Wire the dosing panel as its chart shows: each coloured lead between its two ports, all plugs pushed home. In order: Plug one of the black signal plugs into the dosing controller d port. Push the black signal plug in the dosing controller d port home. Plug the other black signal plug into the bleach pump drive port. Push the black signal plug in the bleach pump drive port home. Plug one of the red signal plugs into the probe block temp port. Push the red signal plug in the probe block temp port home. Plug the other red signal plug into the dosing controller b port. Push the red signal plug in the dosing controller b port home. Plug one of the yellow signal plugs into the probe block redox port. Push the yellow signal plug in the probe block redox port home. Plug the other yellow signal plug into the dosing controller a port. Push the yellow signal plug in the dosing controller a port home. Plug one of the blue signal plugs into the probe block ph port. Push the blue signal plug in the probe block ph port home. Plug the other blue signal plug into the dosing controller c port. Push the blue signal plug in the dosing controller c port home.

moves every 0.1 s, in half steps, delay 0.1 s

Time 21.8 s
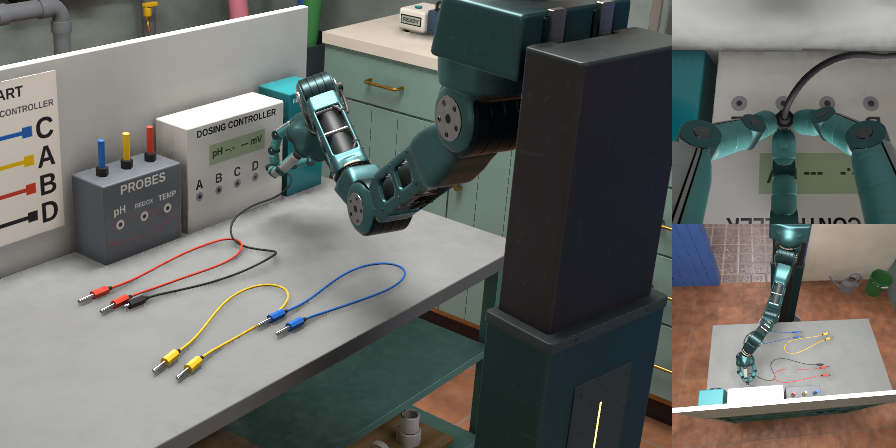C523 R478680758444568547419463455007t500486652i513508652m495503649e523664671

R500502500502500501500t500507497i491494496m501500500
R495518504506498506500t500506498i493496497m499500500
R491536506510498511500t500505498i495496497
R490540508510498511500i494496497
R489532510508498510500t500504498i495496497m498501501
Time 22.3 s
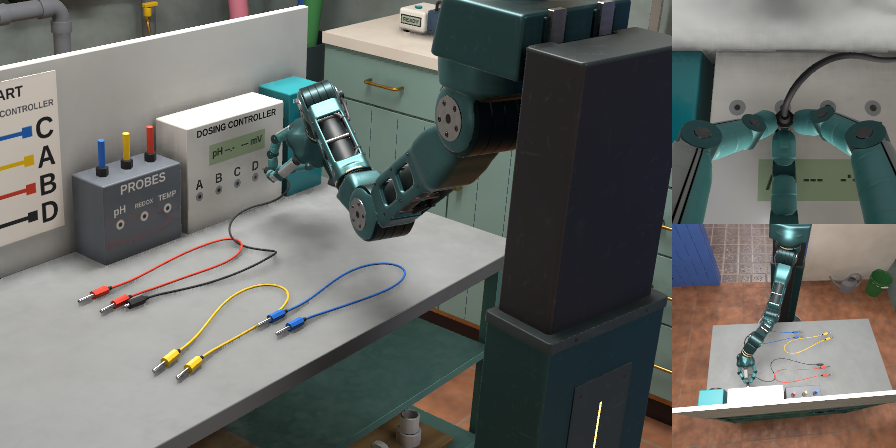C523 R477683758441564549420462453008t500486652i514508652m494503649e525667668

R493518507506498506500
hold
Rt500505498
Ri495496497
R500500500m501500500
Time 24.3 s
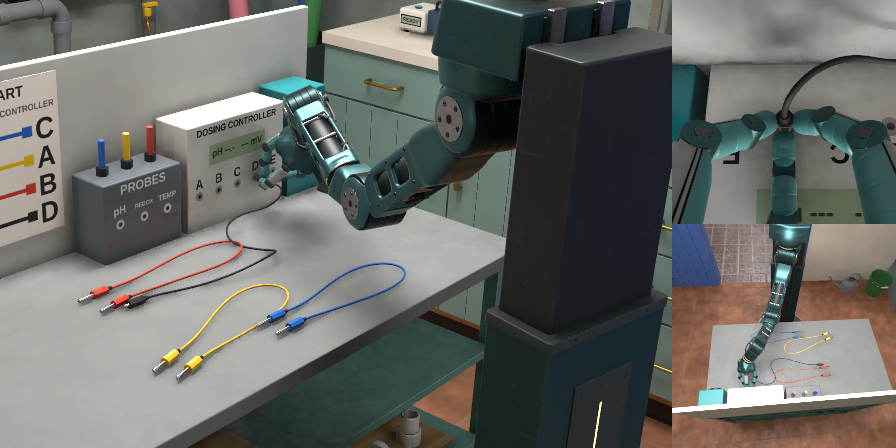C523 R474687762445568548417463458009t500486652i514508652m493504650e521662671

R497500501
R496500502
hold
hold
Rt500506497i494496497m501500499
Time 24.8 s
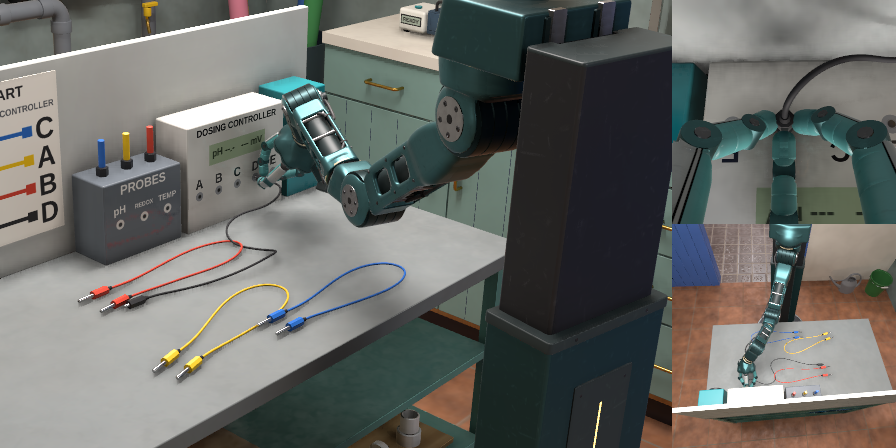C523 R473687762445568548417463458009t500486652i514508652m493504650e521661672

Rt500507497i493495497m502499499
Rt500508496i491494496m503498498
Rt500509495i489493494m505497497
Rt500510495i488492493m505497497
R499502502i488492493
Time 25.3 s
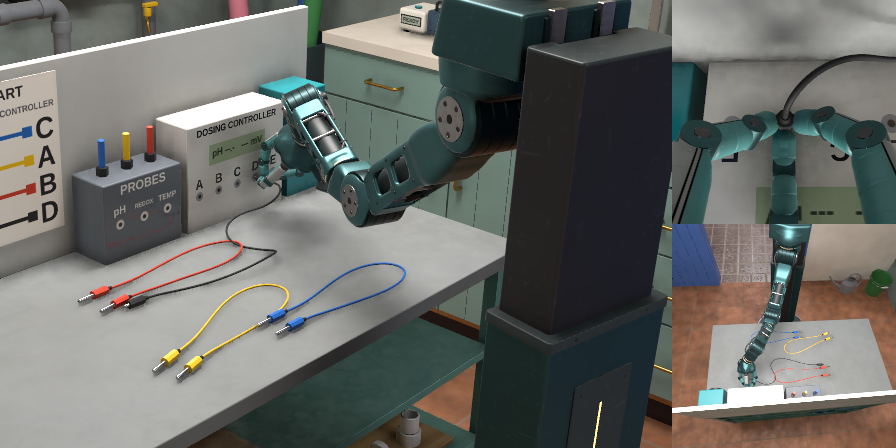C523 R473687762445568548417463458007t500486652i514508652m495503649e521661672

R498502503t500509496i489493494m503498498
Rt500510496i488492494m504498498
hold
Ri488492493
Rt500509495i489492494m503498498
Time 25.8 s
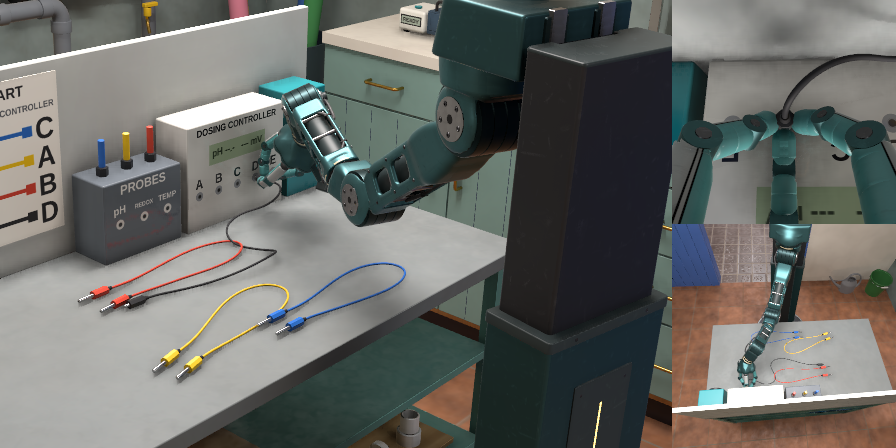C523 R473687762445568548417463458006t500486652i514508652m496503649e521661672

Rt500508496i490493495m502499499
Rt500507497i491494496m501500500
Ri491494495
R496502502i491494495
Ri492494496
Rt500507497i492494496m499501500
R495502504t500506497i493495496
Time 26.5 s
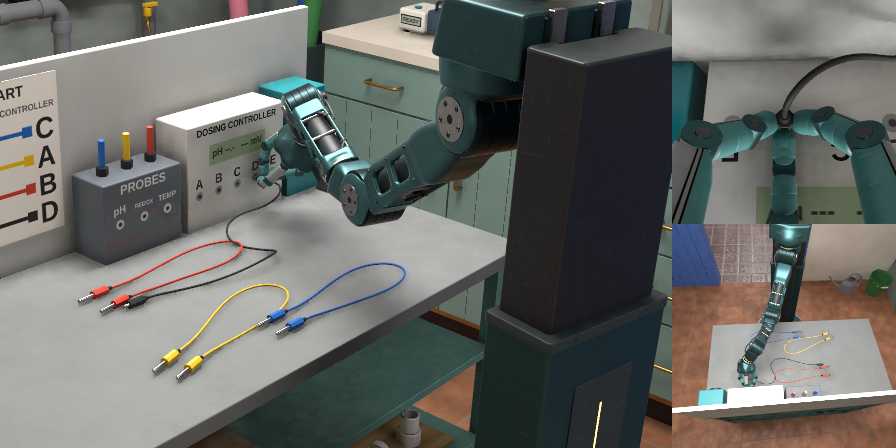C523 R473687762445568548417463458007t500486652i514508652m495503649e520661672

Ri493495496m499501501
Ri493494496m501500500
Rt500508496i490493495m503498498
Rt500509495i489492494m504498497
Rt500509496i489492494
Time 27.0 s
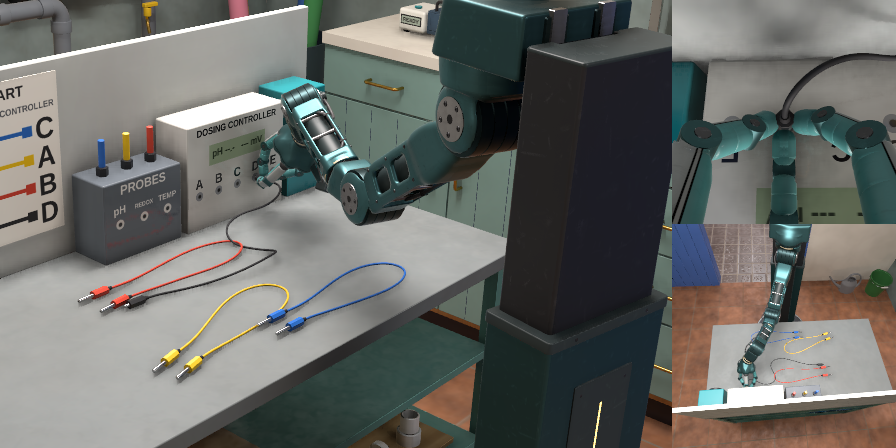C523 R473687762445569548417463458007t500486652i514508652m495503649e520660672

Rt500510496i488492494m504498498
R496502502i488492493
Rt500510495i488492493
R495502504i489492493
Rt500509495i490492494m502499499
Rt500508496i490493495
Rt500509496i489492494
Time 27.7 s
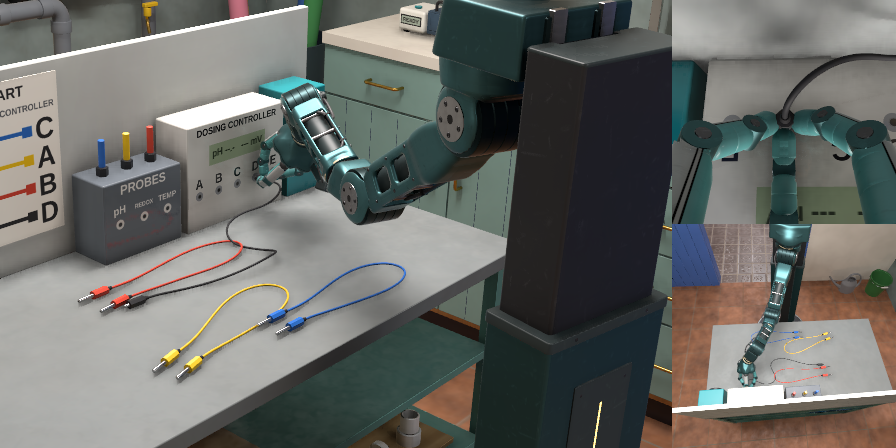C523 R473687763445568548417463458006t500486652i514508652m496502648e520660672

R495502504t500510495i488491493m503499498
Ri488491493
Ri488491493m503499499
Ri488491493
Rt500508496i491493495m502499499
R497502501t500503499i497498499m501500500
R501500498t500499500i501500500m499500500
R504500498t500499500m499501500
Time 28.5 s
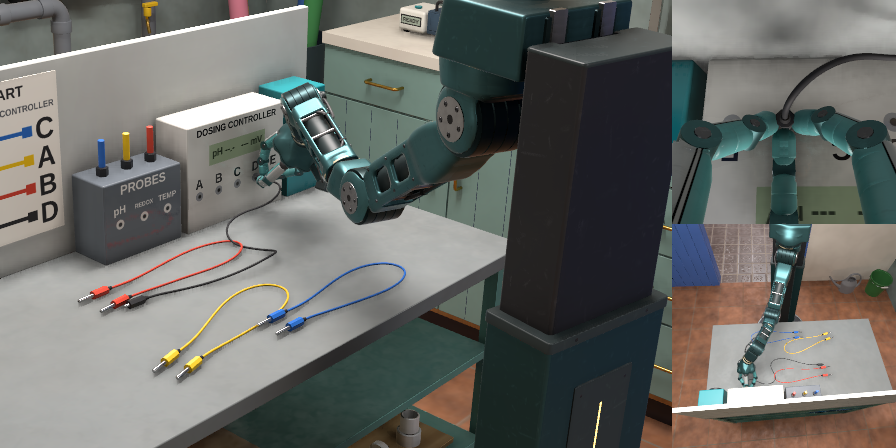C523 R473687763445568548417463458007t500486652i514508652m496502648e520660672

R507500497t500498500i501501500m498501500
R509506494506498506500t500498499i502501499m497502500
R510510492511498512500i501501499m498501500
R512516489514498516500t500493500i506503500m490506502
R513516487516498520500t500493501m488507503
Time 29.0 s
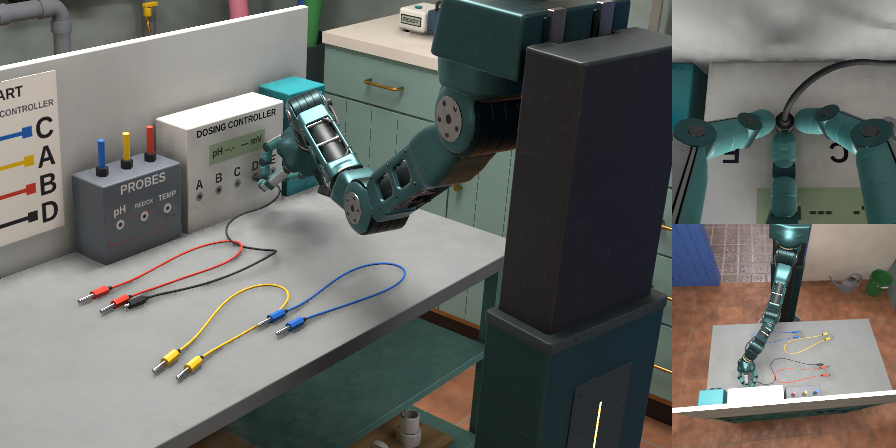C523 R474688761442564550419461456013t500483652i516509652m493504648e523665670

R510518488514498519500t500494501m489507503
R508514491512500515500m493504502
R505506496507500507500m496502501
R504502498503500502500
R500500500m498501501
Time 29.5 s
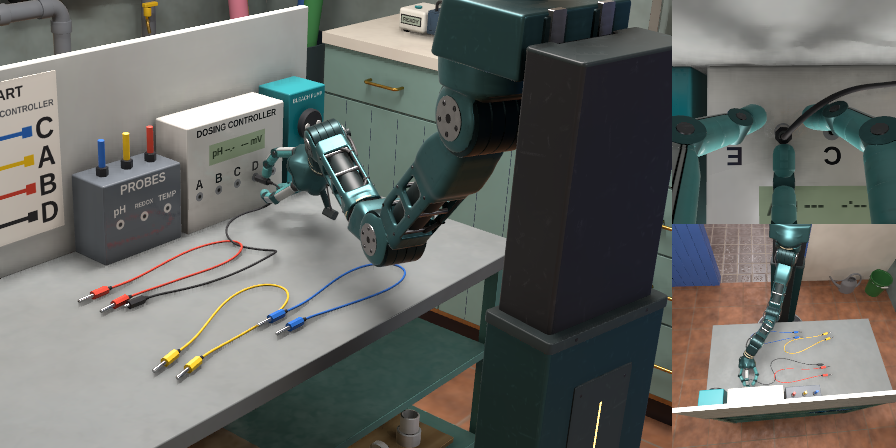C523 R476691759434551556425456450031t500475653i521512652m480511652e529674662

hold
hold
hold
R500502500
R498506499t500503500i498499500m502499500
Rt500506500i496498500m504498500
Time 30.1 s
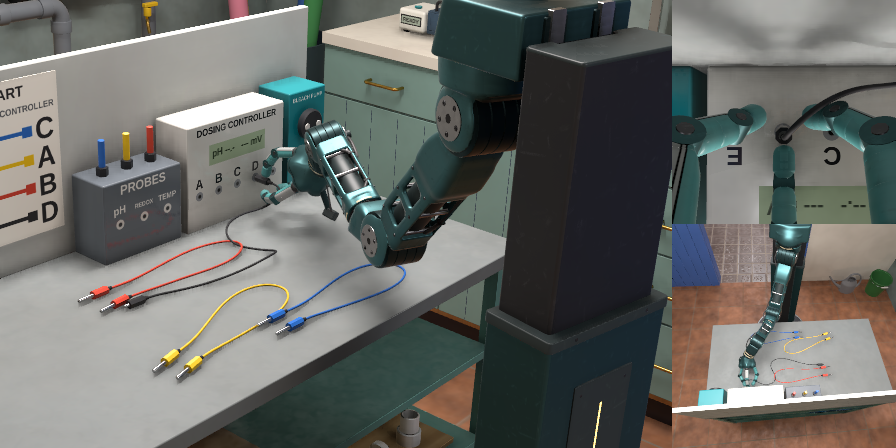C523 R476691759434550556425457450033t500475653i522512652m479512652e529674662

Rm504497500
Rt500506500i496498500m504497500
Rt500505500i496498500m502499500
Rt500505500i496498500m500500499
Rt500506500i496498500m500500499
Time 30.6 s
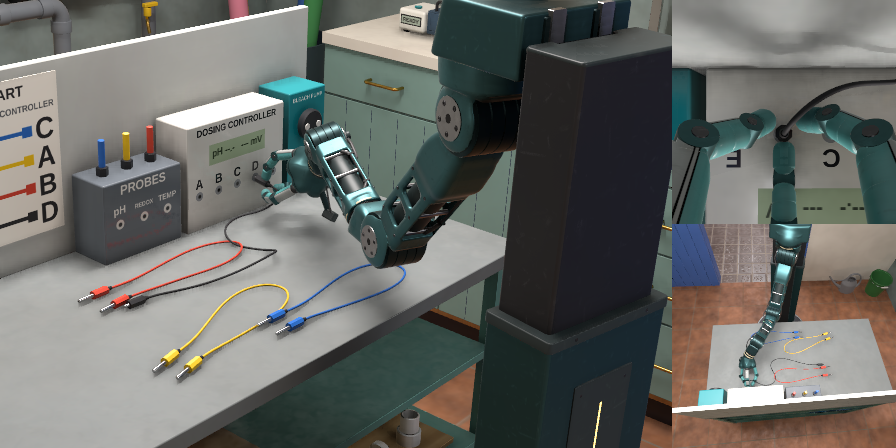C523 R476691759434550556425457450020t500484653i516509652m482510653e529674661

Rt500505500i496498500
Rt500506500i496498500
Rt500506500i496498500
Rt500505500i496497500
Rt500500499i496497500
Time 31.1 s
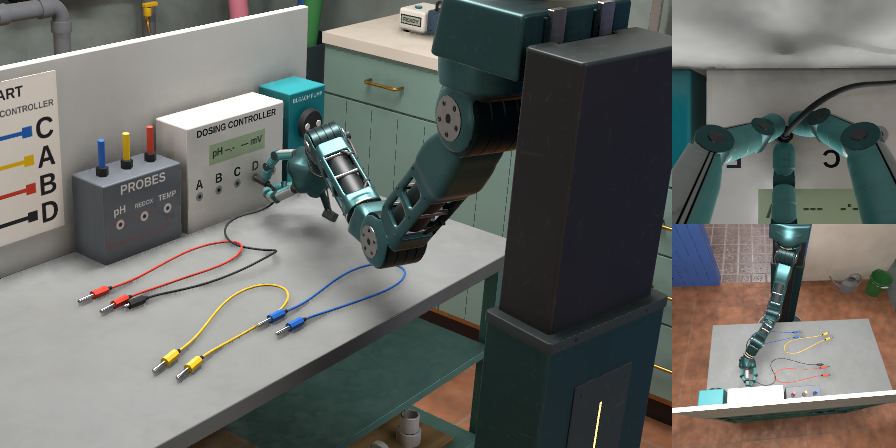C523 R476692759434550556425457450011t500492653i511506653m482511652e529674661

Ri495497500
R499496502t500505498i497498498m503498499
R498494503t500510496i491495494m509495496
Rt500512495i489494492m512493494
R495500504
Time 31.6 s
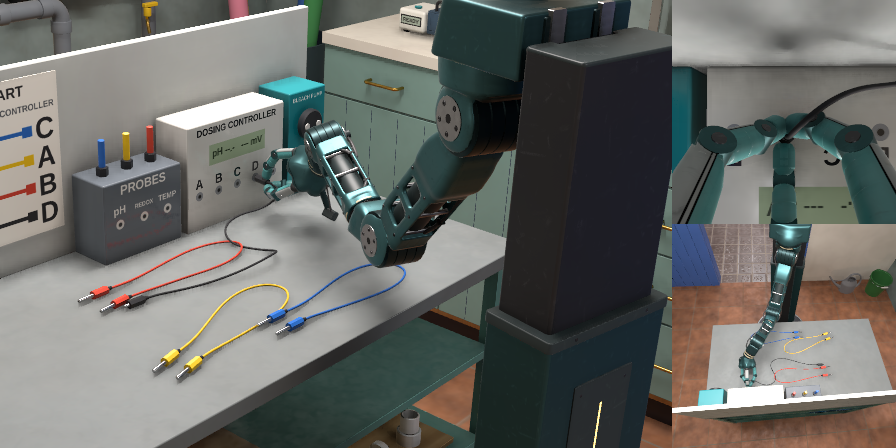C523 R476691759434550556425456450007t500494652i508505652m482510652e529674662

R492502505t500510495i489494493m512493494
R490504505i489493493
R488504507t500511494i487493492m514492493
R487506509t500513493i486492490m516491492
R486506510
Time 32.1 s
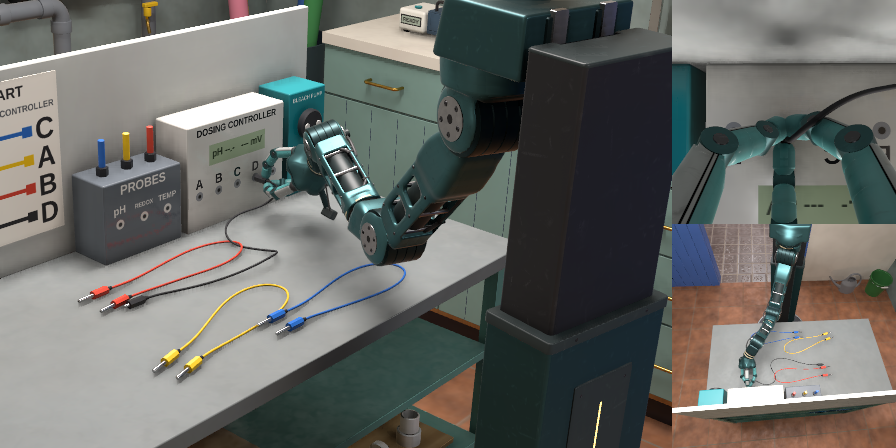C523 R476690760434550556425456450005t500496652i507504651m483510652e528673662

R484506511
R481506511t500512493i486492491
R478508512
hold
hold
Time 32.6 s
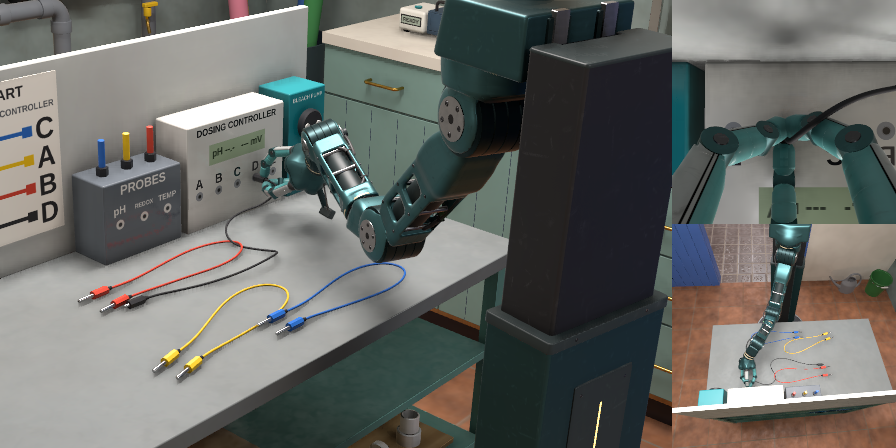C523 R475690761434550556425456450004t500496652i507504651m483510651e528672663

R490502505
R496500502t500507495i491495494m513492494
R497498501t500494499i502501499m506497498
R500498500t500491501i505503502m506497501
R501494498t500485501i510506502m500500501
R505490496t500482501i515508501m494503501
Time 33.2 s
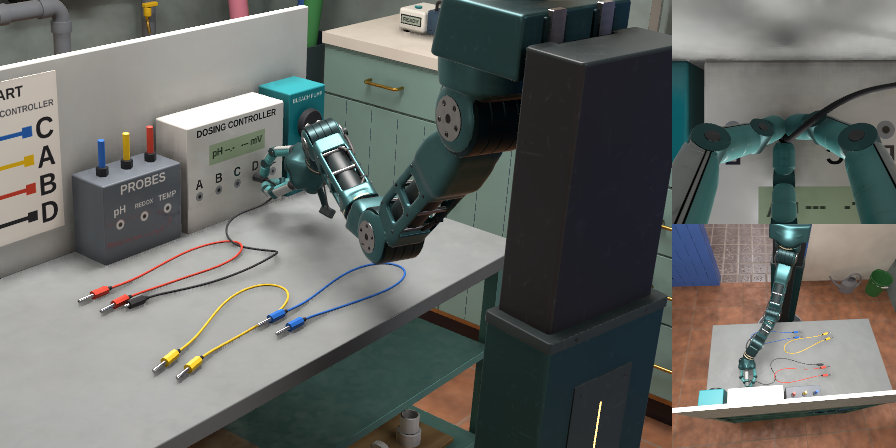C523 R475690761434550556425456450007t500493651i508505651m483510651e528673663

R511474490t500488500m492504500
R517454485500498500500t500495500i506503500m495503500
R522440466499494497500i501500500
R518436450500486496500t500501500i498499500m501500500
R499456435501476491500t500503499i496498498m505497498
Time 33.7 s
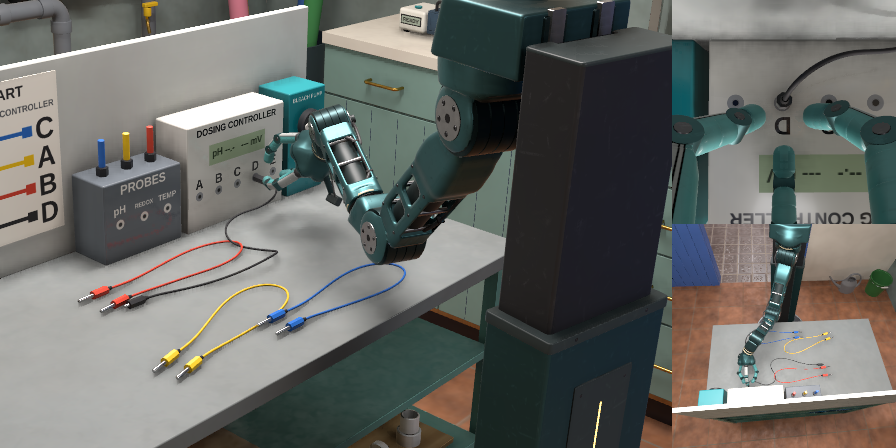C523 R478681757433551555425457449034t500475652i522513652m479512652e529673662

R479478429501468487500t500501500i499499500m501500500
R463498429501464484500t500503499i496498498m505497498
R456506432500464486500t500500501i501500501m498501501
R458512433500464486500
R459512431501464487500
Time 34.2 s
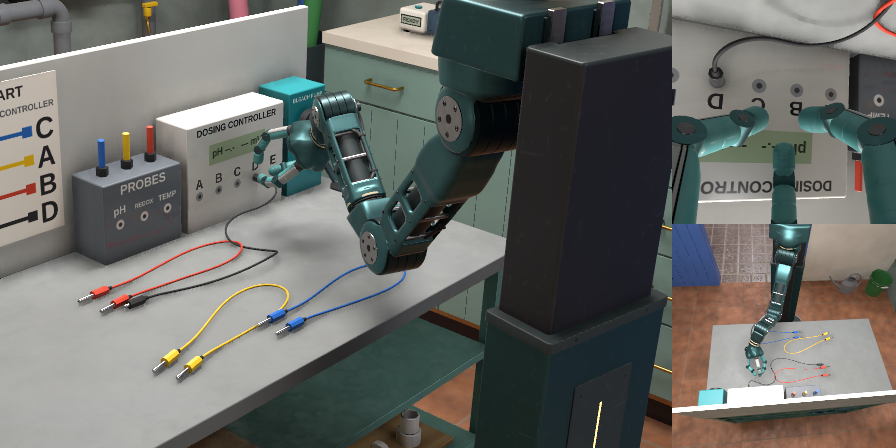C523 R473676739427558537437465431026t500478652i519511651m482510651e529676658

R459510431501464487500t500499500
R457510430500464486500
R455512429499462487500
R456514432499462487500
R456516432499464487500
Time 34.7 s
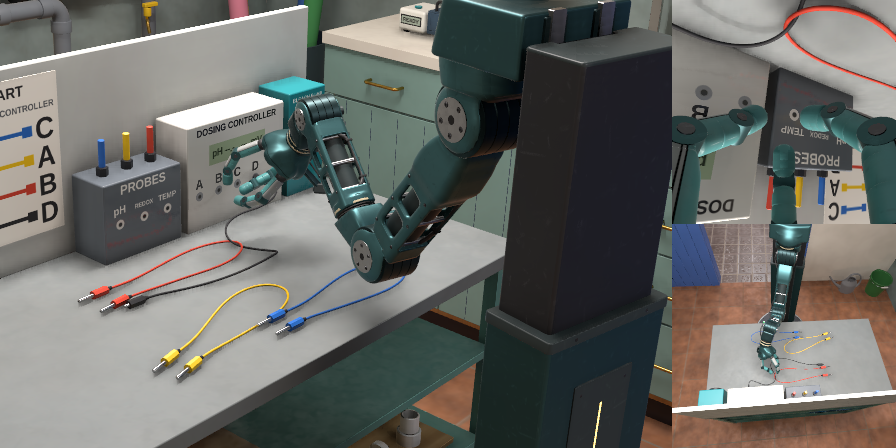C523 R462679720427567513459472413031t500476652i520512652m480512652e525677654

R456514432501464487500
R455516429501464487500
R456516432501464487500
R456516432499464487500
R454516430499464487500
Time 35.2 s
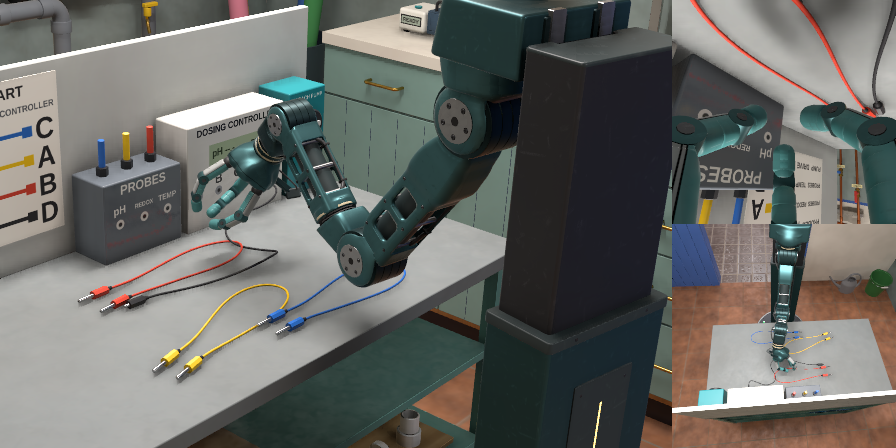C523 R450684701435576491485476404031t500476652i520512652m480512652e520677651

R454516430500464488500
R455516429501464487500
R457516430501464487500
R457514430500464488500
R458514433500466488500
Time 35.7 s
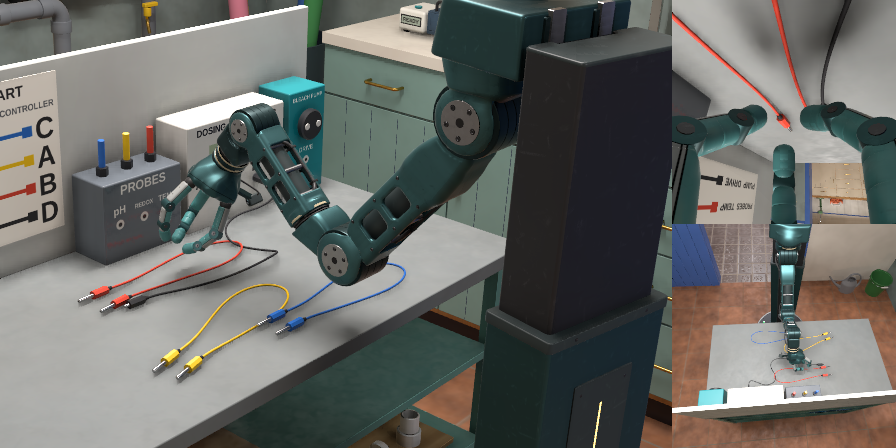C523 R439688682451583473514477404031t500476652i520512652m480512652e512674647

R460514436500468488500
R470512447501474491500
R479508463500480496500
R489502481501490498500
hold
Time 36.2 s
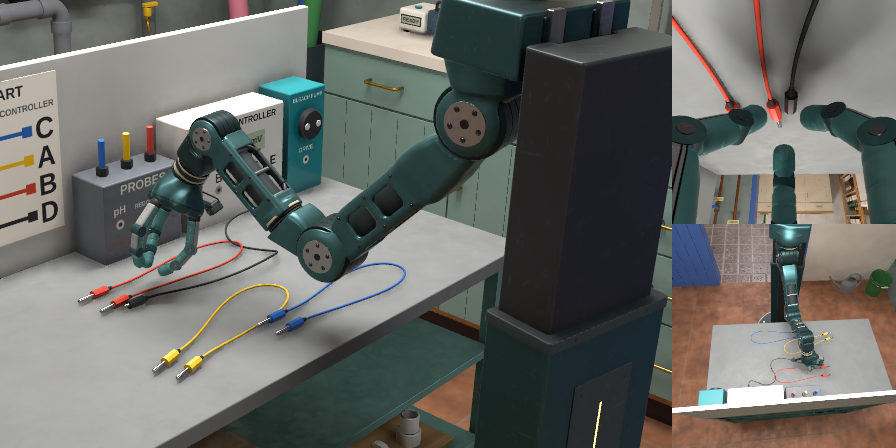C523 R431692667467587462536475410031t500476652i520512652m480512652e504671643

hold
hold
R504506498492502505500
R507510497486502510500
R510516495482502517500
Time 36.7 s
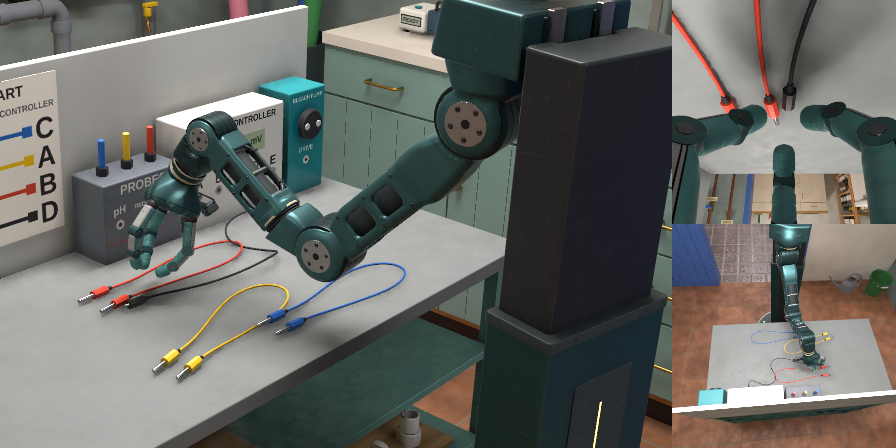C523 R430692666466586461537474411031t500476652i520512652m480512652e505671643

R512516493478504519500
R513518491478504519500
R509518494482504517500
R506524494488502511500
R502530497491500506500
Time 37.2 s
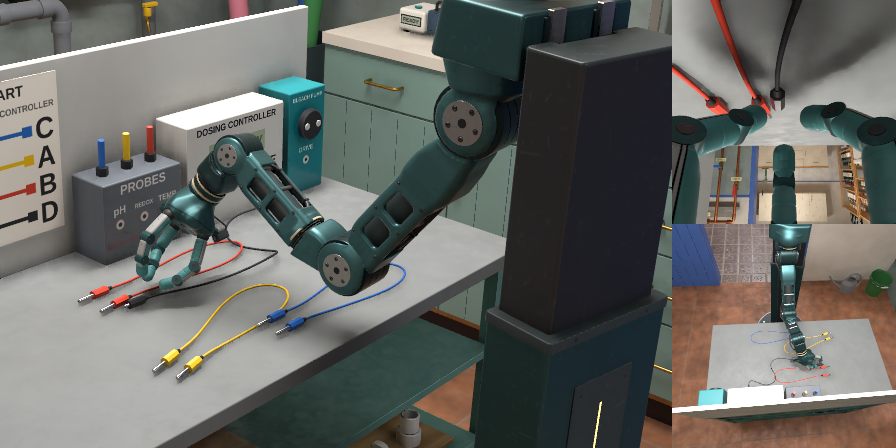C523 R432696664453572449540465415031t500476652i520512652m480512652e514677643

R499532497
R494526498499500502500
R487516499
R482506498
R480502494
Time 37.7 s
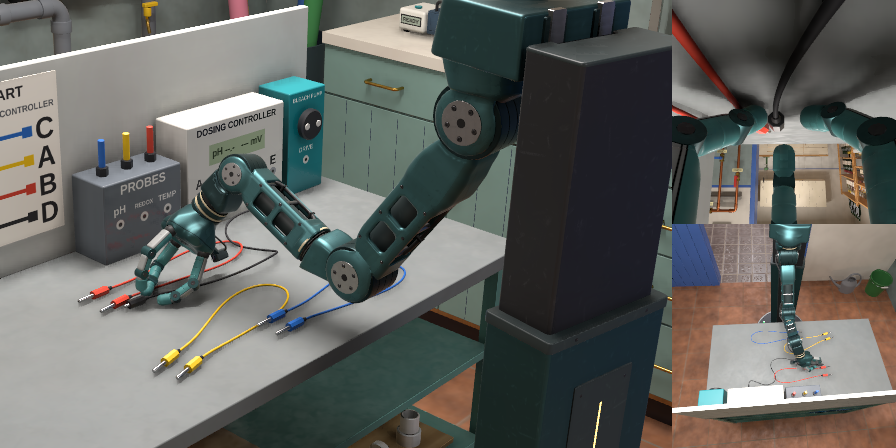C523 R431702664451568446541463416030t500477652i520512652m480512652e516679642

R479502489
R480502487
R483502486t500498501
R489502491
R497502493t500497501
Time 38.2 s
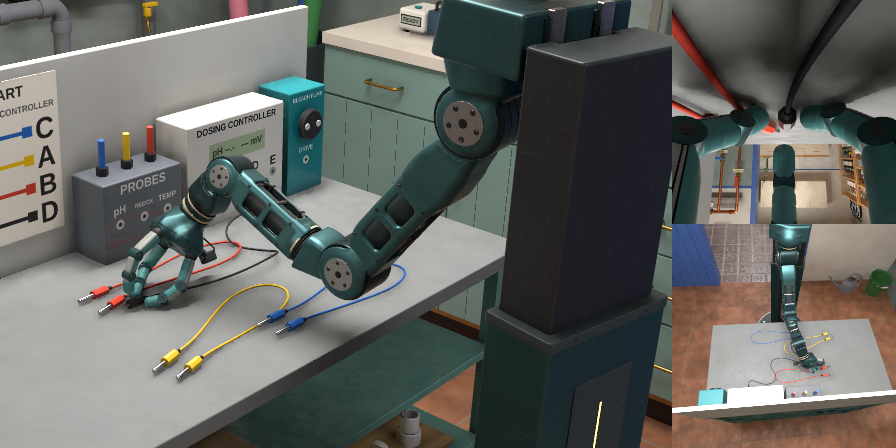C523 R427702662451568446541463416030t500478652i520512652m480512652e513678642

R504508498
R506512499t500497501
R507512500t500497502
hold
hold
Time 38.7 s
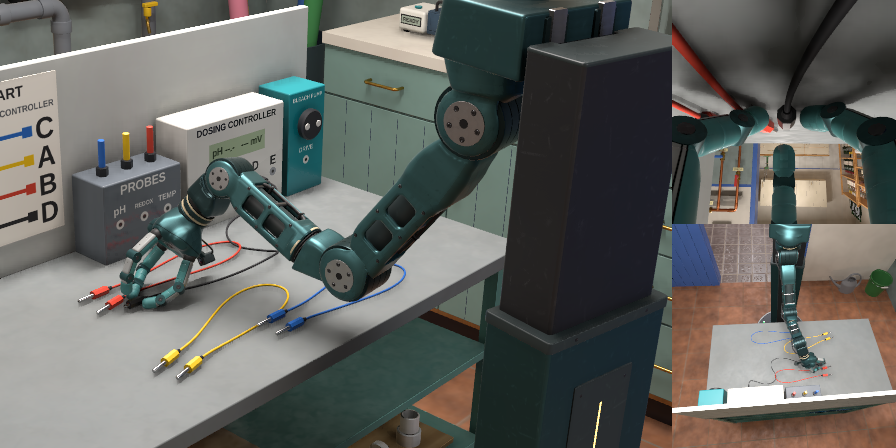C523 R426703661450568446541464416029t500478652i520511652m480512652e514678641

Rt500496502
Rt500500501i498499500m502499500
R503510499t500504500i493496500m504497500
R503508499t500504500i496498500
Rt500503501i496498501m505497500
Rt500503501i496498500m505497500
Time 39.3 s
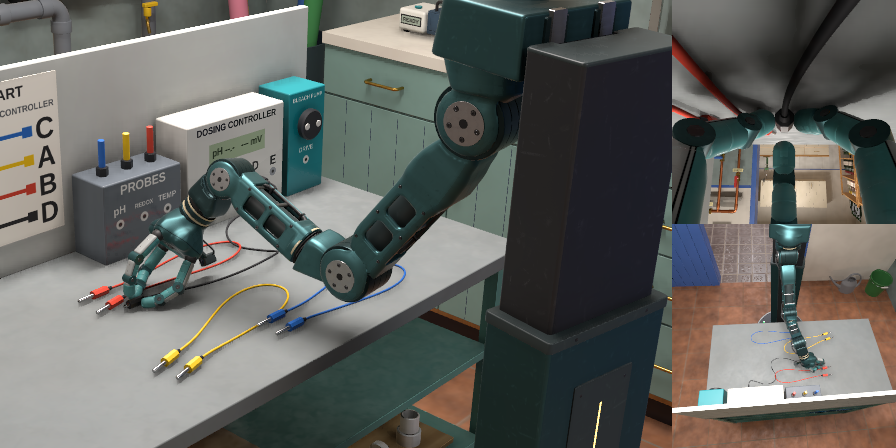C523 R427703661450568446541464416019t500483651i515509652m483510653e514678641

Rt500498501i499500500m502499500
R501500498t500502498i496497497m504498497
R500476500t500505497i491495495m507496495
R501448506500502500500t500508496i488493493m510494494
R510422525504508500500t500507497i491495495m506496497
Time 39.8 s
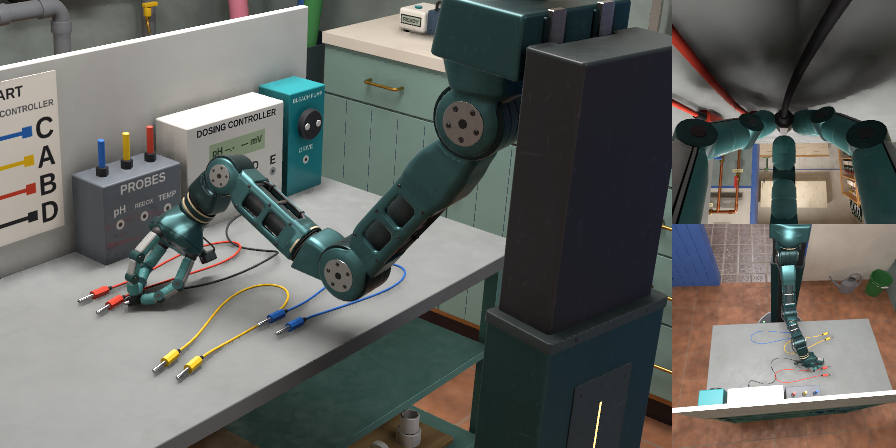C523 R427700661451568446541463416011t500485651i513508652m491505649e513678641

R523418546509516501500t500504499i496497498m499501501
R537432569513522501500t500503499i497498499m495503503
R549458583516528501500t500504498i496497498m497502502
R555476592519532500500t500505498i494496497m501500500
R557484593519534500500t500506497i493495496m503498498
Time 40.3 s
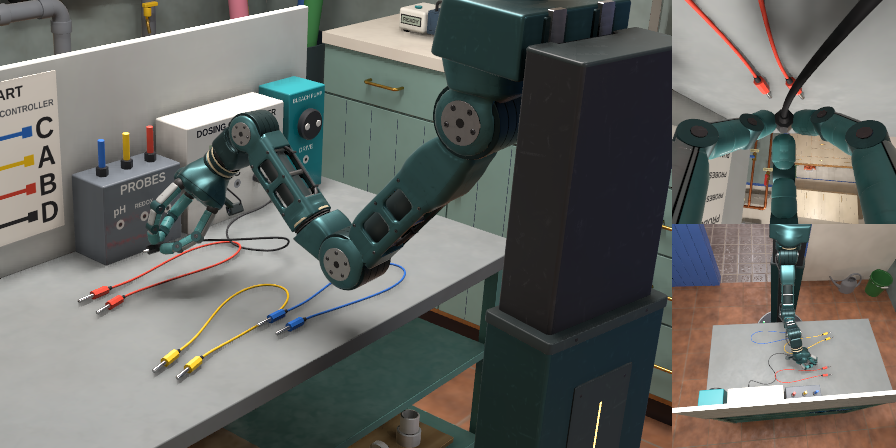C523 R435684677442573464524473407011t500485652i513508652m491505650e513676646

R558488592519534500500t500507496i491494495m504498497
R560490593519532500500t500506497i493495496m502499499
R560490593519532500500t500506497i492494495m501499499
R560490593519532500500t500503499i496497498m497502502
R558490591519534500500t500502499i497497498m496502502
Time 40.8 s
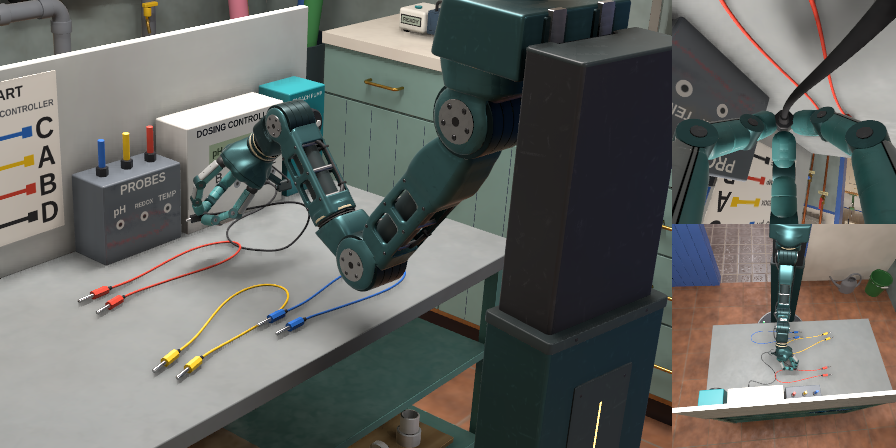C523 R450681702435576495495489401008t500485651i513508651m494503647e520678649

R558490592519534500500i498498498m496503502
R558492592521534501500t500504499i496497498m499501501
R558494591521534501500t500503499i497497499m499501501
R558496591519534500500t500504498i496497498m501500500
R558498591519534500500i494496497m502499499
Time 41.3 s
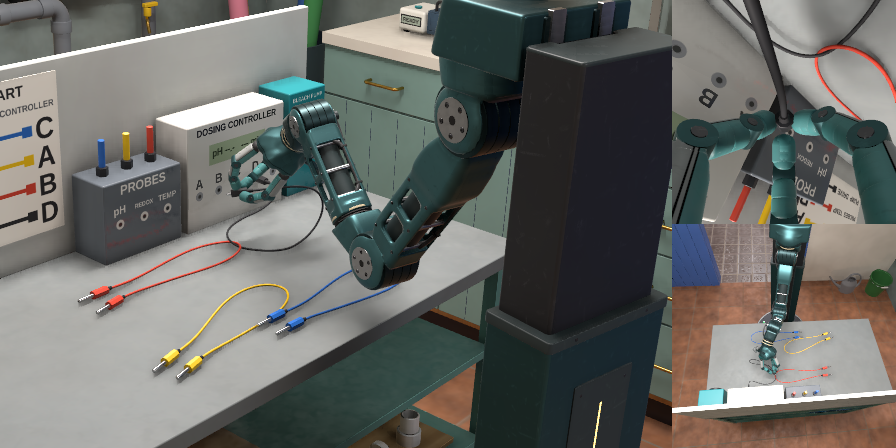C523 R466679727438573527466506406012t500485652i514508652m490506650e525679652

R558498592519534500500t500505497i493495496m503498498
R561500591522534500500t500506497i492494496m504498498
R562500589522534500500t500507497i491494495m504498498
R563502588522534500500i491493495m503498498
R564500589521532501500t500508497i491493495
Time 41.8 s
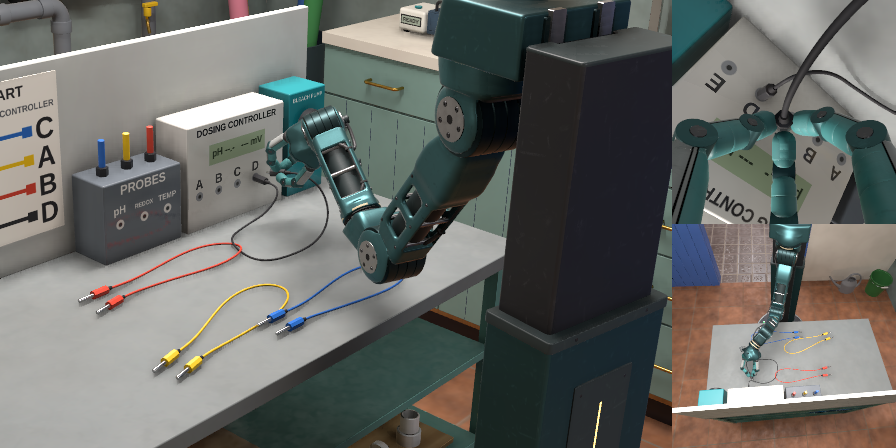C523 R480679749448567553443519420008t500485651i513508651m494503648e528678655

R567502585519532500500i491493495
R569504585518532502500i491493495m501499500
R565508584517530504500t500508496i491493495
R551520587515526502500i491493495
R532530584513522501500i490493495
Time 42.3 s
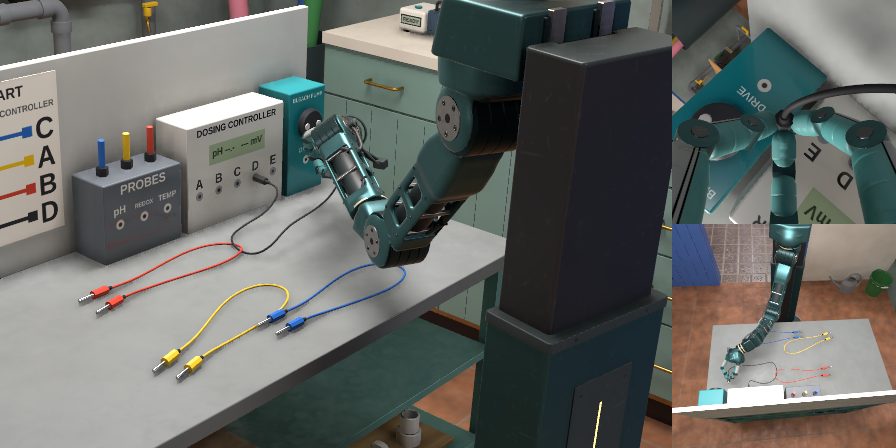C523 R499680774467555577422530445007t500485651i513508652m495503647e530674662

R505536563509514501500i490492495
R485534538i490492494
R483520515502502501500i491492494
R491506504i491492494
R498500499t500505498i495494497m497501502
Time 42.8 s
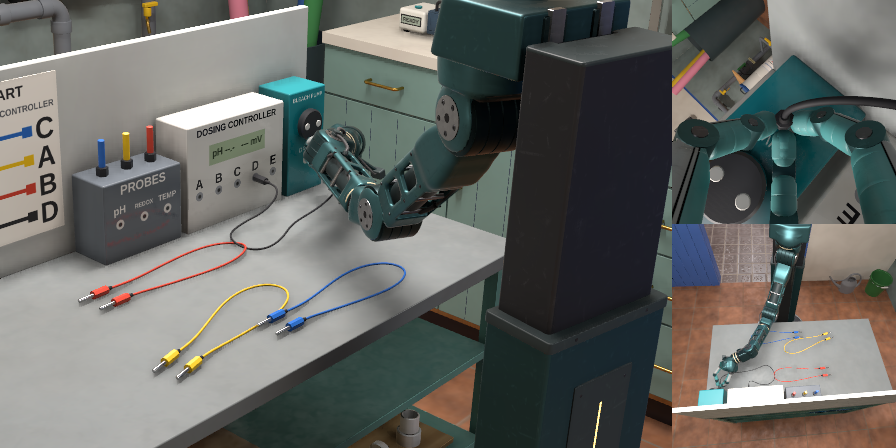C523 R500687786473551582418532453007t500486651i513507652m496503647e528666670

Rt500503499i498496498m493503503
R499500502i498496499m495503503
R492504505502496501500i498496498m497502501
R486508510504492500500i497496498
R484506511i497495498
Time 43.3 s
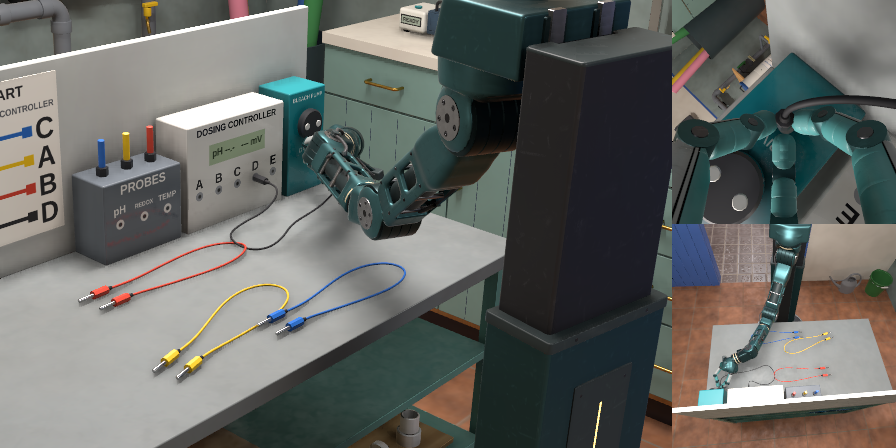C523 R499687787472550582418532452012t500485652i514508652m491505650e527666670

R484502511i497495498
R487500509i497495498
R494500506i497495498
Ri497495498
R497500501i497495498
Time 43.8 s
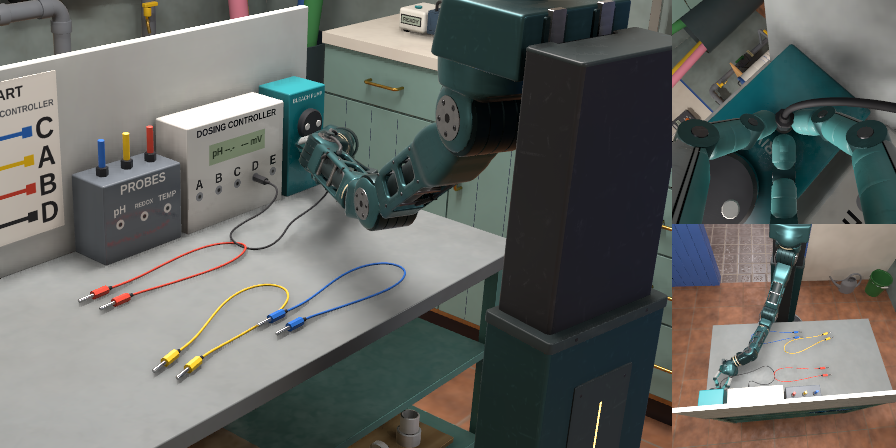C523 R496688789471549582419533451012t500485652i514508652m490506650e526663673

R498500503i497495498
Ri497495498
Ri497495498m501500500
R497500501t500505498i495494497m502499499
Rt500506497i494493496m503498498
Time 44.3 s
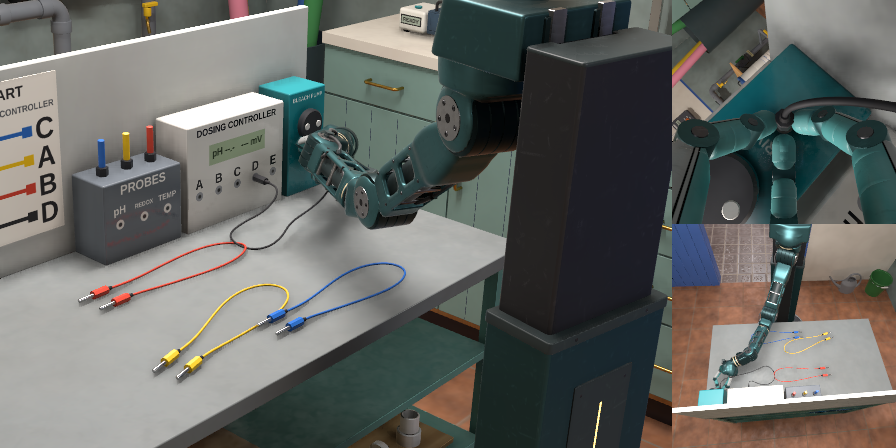C523 R496688789471549582419533451011t500485652i514508652m491505650e526662673

Rt500507497i493493496m504498498
Rt500507496i492492495m504498498
Rt500508496i491492495m504498498
Ri491492494
Ri491492495
R498500503i491492495
Ri491492495
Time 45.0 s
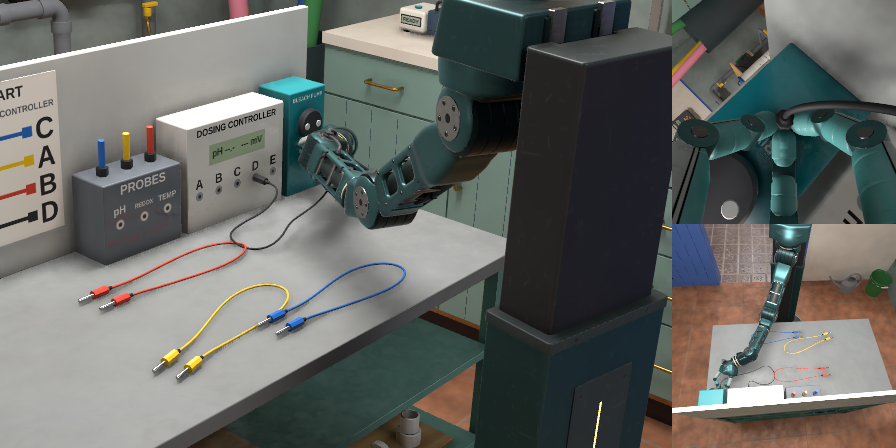C523 R496688789470549582419533451006t500486651i513508652m496502647e526662673

Ri491492495
Ri491492495
Ri491492495
Ri491492495
Ri491492495
Ri491492495
R496500502i491492495
Ri491492495
Ri491492495
Ri491492495
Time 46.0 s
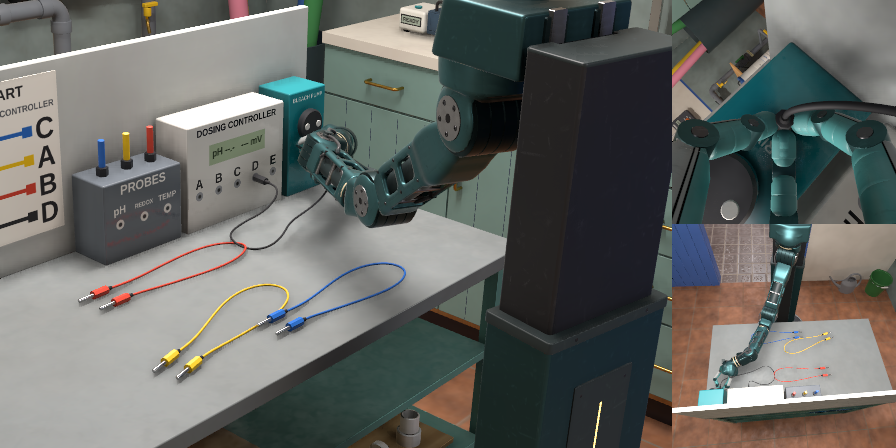C523 R496688789471549582419533451006t500486651i513508652m496502647e525662673

Ri491492495
Ri491492495
Ri491492495
Ri491492495
R498502503i491492495
R495502504i492492495
R495500504i492492495
R495500504i492492495
Ri492492495
Ri492492495
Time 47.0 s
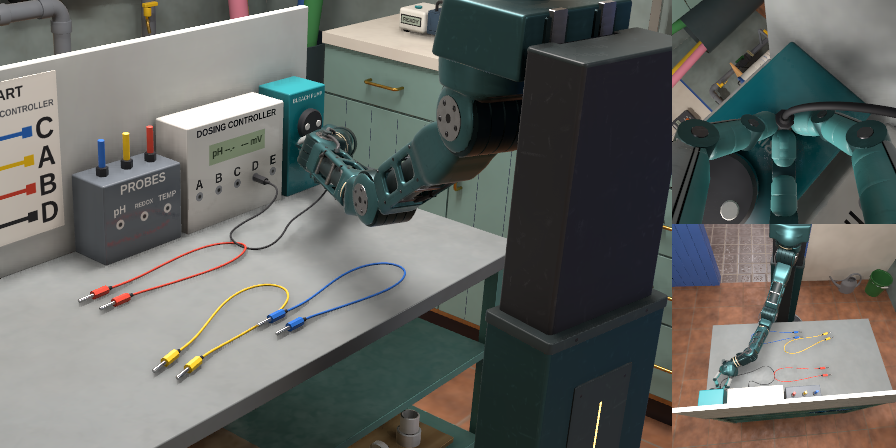C523 R495688789471549582419533451006t500486651i513508651m496502647e525661674

Ri492492495
R495502504i492492495m501499499
Ri492492495
Ri492492495
Ri492492495
Ri492492496
Ri492492496
Ri492492496
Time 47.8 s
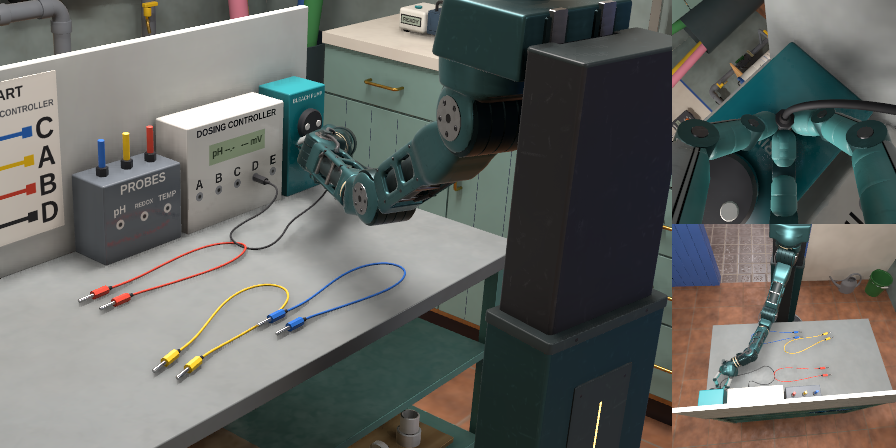C523 R495688790471549582419533451006t500486651i513508652m496502646e525661674

Ri491491495
R495500504i491491495
Ri492491495
Ri492491495
Ri492491495
Ri492491495
Ri492491495
Rt500505498i494493497
R499500502t500502499i498498499m501500500
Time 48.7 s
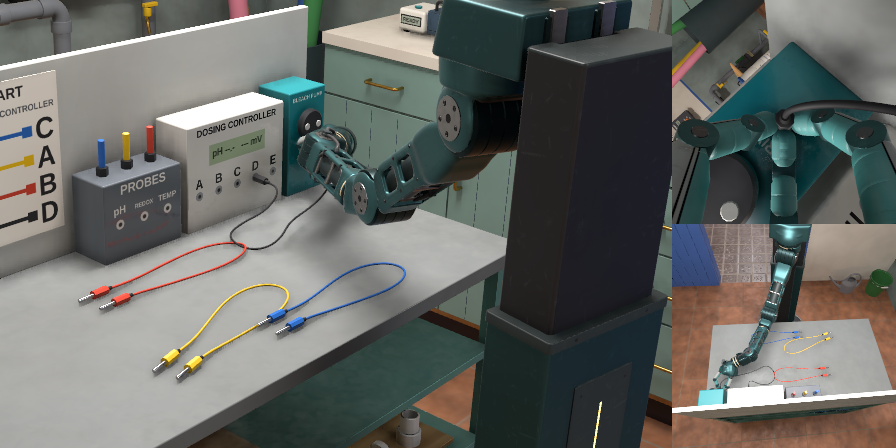C523 R495688790471549582419533451006t500486651i513508652m496502646e525661674

R503500499t500499500i501500500m499500500
R504500498t500499500m498501500
R507502497502498501500t500501500m499500500
R515506495506494509500t500500499m499501500
R525512495510488514500t500498499i501501499m498501500
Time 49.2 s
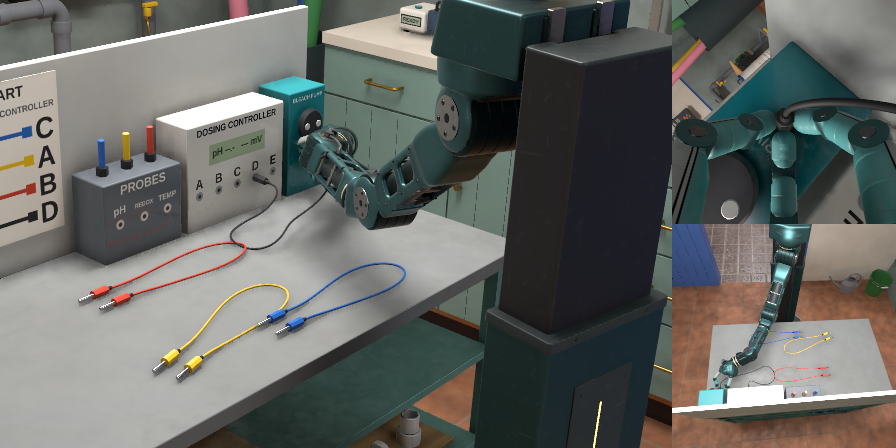C523 R496688789469548582419532451009t500484652i515509652m496503646e526663673

R529516492513486518500t500491500i506504500m490506503
R525514495514486516500t500490501i508505500m487507505
R515510495508492510500t500494501i506503500m486508505
R504504498502496504500t500498501i502501501
Rm495503502
